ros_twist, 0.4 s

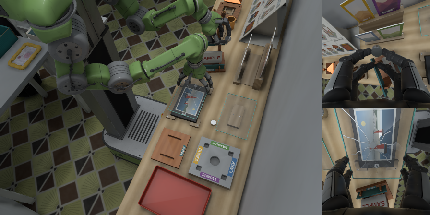R 392 50 69, 0 1 -100, -100 1 0, 126, tips 19 -71 147, 18 71 147, -18 71 147, -18 -71 147. L 456 246 191, 50 28 -82, -10 -92 -37, 20, tips 19 18 147, 18 -18 147, -18 -10 144, -18 10 144. Base. Camera 596 -561 986, -28 42 -86, 92 39 -11

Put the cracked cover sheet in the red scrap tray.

right_twist: {linear: {x: 0.049, y: -0.159, z: 0.073}, angular: {x: 0.00, y: -0.11, z: -0.51}}
right_gripper: {position: 0.111}
right_thumb: {thumb_x: 0.000, thumb_y: 0.000, thumb_z: 0.000}
right_index: {index_x: 0.000, index_y: 0.000, index_z: 0.000}
right_middle: {middle_x: 0.000, middle_y: 0.000, middle_z: 0.000}
right_ring: {ring_x: 0.000, ring_y: 0.000, ring_z: 0.000}
left_twist: {linear: {x: 0.000, y: 0.000, z: 0.000}, angular: {x: 0.00, y: 0.00, z: 0.00}}
left_gripper: {position: 0.005}
left_thumb: {thumb_x: 0.000, thumb_y: 0.000, thumb_z: 0.000}
left_index: {index_x: 0.000, index_y: 0.000, index_z: 0.000}
left_middle: {middle_x: 0.000, middle_y: 0.003, middle_z: -0.001}
left_ring: {ring_x: 0.000, ring_y: 0.000, ring_z: 0.000}
cmd_vel: {linear: {x: 0.000, y: 0.000}, angular: {z: 0.000}}
